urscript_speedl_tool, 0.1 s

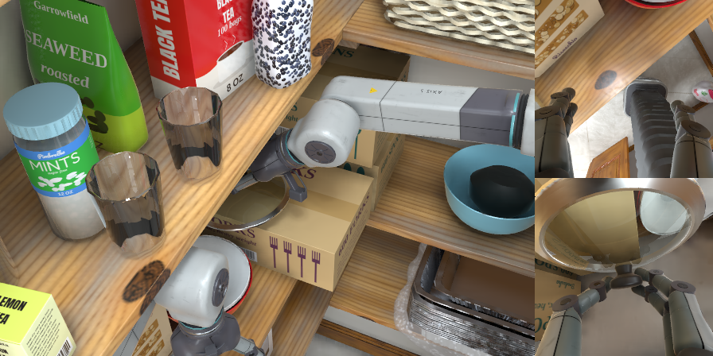R -87 740 779, -64 67 38, -59 -11 -80, 24, tips 0 -21 145, 12 23 147, -12 18 146. L -113 838 450, 0 100 0, 94 0 33, 126, tips 0 75 145, 12 -74 147, -12 -74 147. Camera 1877, -3 70 72, 100 4 0

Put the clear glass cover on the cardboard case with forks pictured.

speedl(in_tool([-0.023, -0.149, 0.055, 0.22, -0.02, 0.20]), a=5) # right
rq_move(237) # right
set_thumb([0.000, 0.000, 0.000]) # right
set_index([0.000, 0.011, 0.001]) # right
set_middle([0.000, 0.011, -0.009]) # right
speedl(in_tool([0.000, 0.000, 0.000, 0.00, 0.00, 0.00]), a=5) # left
rq_move(0) # left
set_thumb([0.000, 0.000, 0.000]) # left
set_index([0.000, 0.000, 0.000]) # left
set_middle([0.000, 0.000, 0.000]) # left
